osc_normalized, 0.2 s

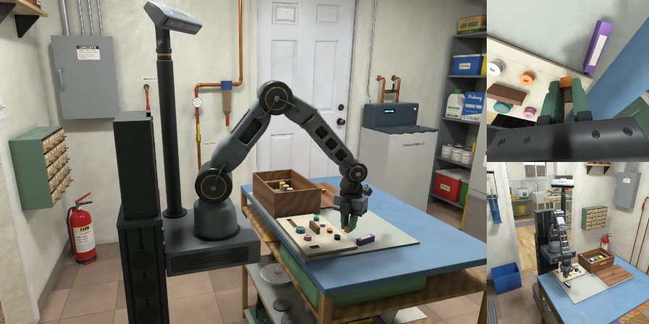R 484 -99 74, 1 0 -100, 58 -82 1, 15. Base. Camera -107 -965 561, 25 93 -26, 96 -26 -1

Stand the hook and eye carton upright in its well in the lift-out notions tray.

[-0.175, -0.018, -0.002, 0.000, 0.000, -0.213, 0.99, 0.000, 0.000, 0.000]
